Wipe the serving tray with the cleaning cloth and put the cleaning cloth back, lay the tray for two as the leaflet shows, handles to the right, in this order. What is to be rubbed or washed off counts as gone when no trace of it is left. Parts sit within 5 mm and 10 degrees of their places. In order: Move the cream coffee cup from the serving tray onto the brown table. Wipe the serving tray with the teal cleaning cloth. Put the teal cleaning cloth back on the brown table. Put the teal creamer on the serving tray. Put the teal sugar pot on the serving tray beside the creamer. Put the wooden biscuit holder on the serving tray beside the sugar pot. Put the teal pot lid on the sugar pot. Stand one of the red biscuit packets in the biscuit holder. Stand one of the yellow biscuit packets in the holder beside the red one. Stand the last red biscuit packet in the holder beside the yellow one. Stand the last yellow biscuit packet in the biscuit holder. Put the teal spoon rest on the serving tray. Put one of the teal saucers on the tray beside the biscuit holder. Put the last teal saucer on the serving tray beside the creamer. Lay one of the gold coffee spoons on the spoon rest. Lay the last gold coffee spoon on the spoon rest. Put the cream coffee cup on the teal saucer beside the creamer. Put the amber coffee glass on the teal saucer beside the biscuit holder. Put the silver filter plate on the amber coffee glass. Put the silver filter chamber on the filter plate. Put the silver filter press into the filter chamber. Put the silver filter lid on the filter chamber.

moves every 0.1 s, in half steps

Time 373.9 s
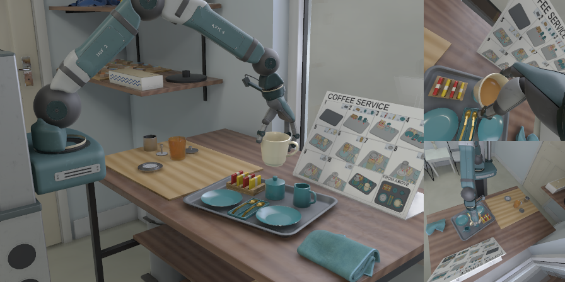C517 R541607582468593482586537535082t516501625i522598626m504598626e459506559

R507498378501532501500
R507502378501532501500
R509508379503532500500
R508528389503530500500
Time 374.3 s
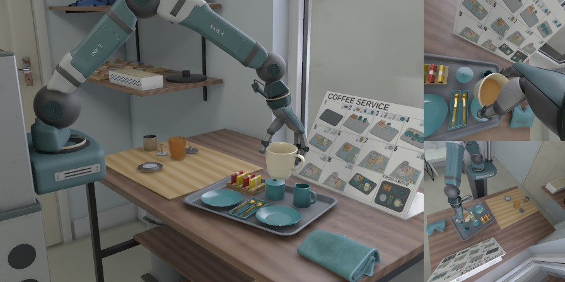C517 R542608557464593492592537514082t516501625i522598626m504598626e459505549

R507544405501524501500
R503556435500516500500t500533498
R503554462501510499500
R499538483
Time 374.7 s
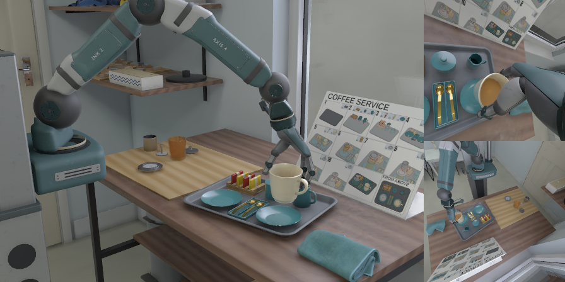C517 R543619543463593498593537502082t516501625i521598626m504598626e463509543

R500520494
R500508497
R499504499
hold
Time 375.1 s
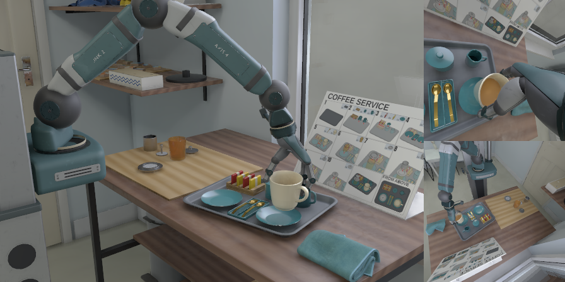C517 R543622542463593498593537501082t515501625i521598626m504598626e465510543

R500498500500500500500
hold
hold
R493512499500500497500
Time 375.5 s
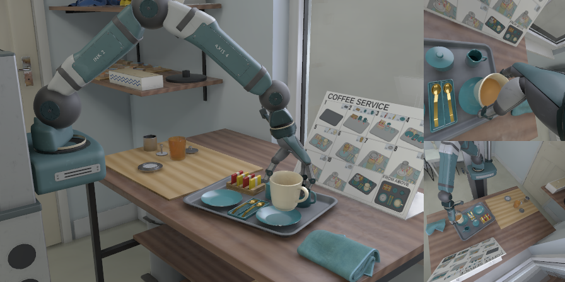C517 R543622542463593498593537501082t515501625i521598626m504598626e465510543

R486526498
R484530496500500497500
R487524496
R490520499
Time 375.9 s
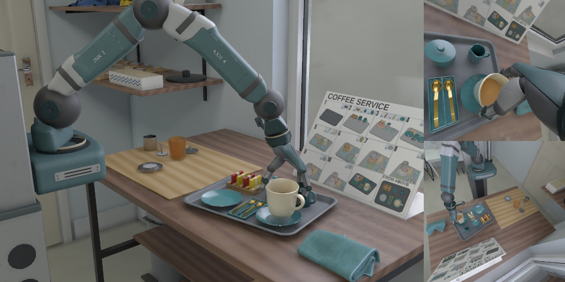C517 R541628542465593497593535501082t515501625i521598626m504598626e465511542

R492516500
hold
R499502499
hold
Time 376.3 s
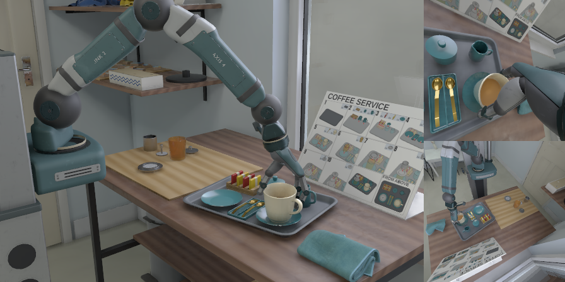C517 R540630542465593497593535501082t515501625i521598626m504598626e466512542

hold
R500500500t501525500i498482502m501489500
Rt500508501i499494501m500496500
Rt500499500i500501500m500501500
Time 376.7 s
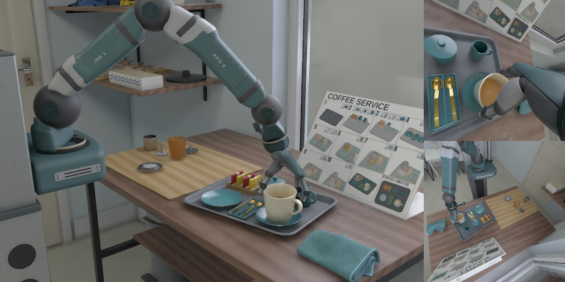C517 R540631542465593497594535501083t515500625i521599626m504598626e466512542

Rt500497500i500503499m500503500
Rt500496500i500504499m500505500
Rt500490499i500505499m500508500
Rt500490498i500505499m500506500
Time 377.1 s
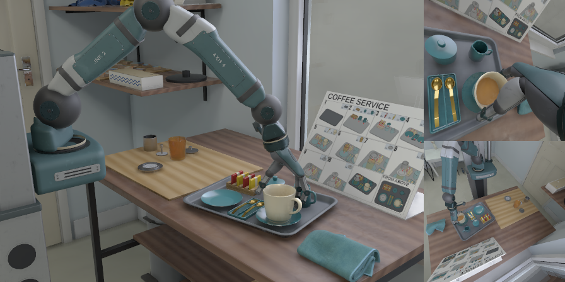C517 R540630542465594497594535501094t515494625i521604625m504603626e466512542

Rt500493498
hold
hold
hold
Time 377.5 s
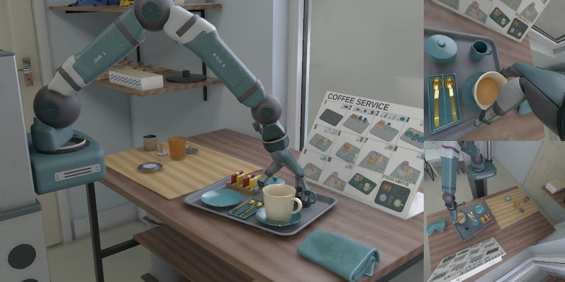C517 R540631542465594497594535501096t515488623i521606624m504607626e466512542

hold
Ri500499500
hold
hold
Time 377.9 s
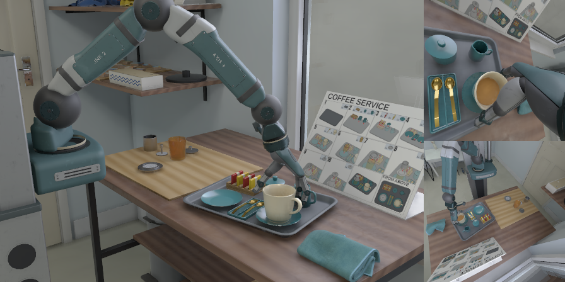C517 R540631542465594497594535501096t515487623i521605624m504607626e466512542

hold
hold
hold
R500498500
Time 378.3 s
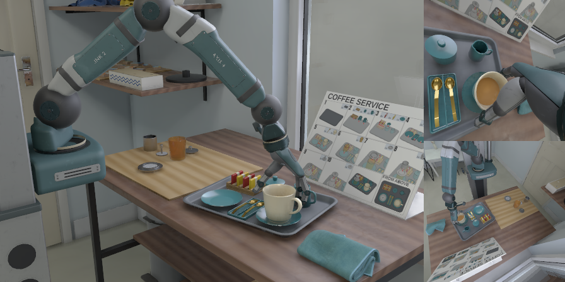C517 R540631542465594497594535501096t515487623i521605624m504607626e466512542

R504488501
R507474501
R516456501
R516444507t500511502i500492502m500494500
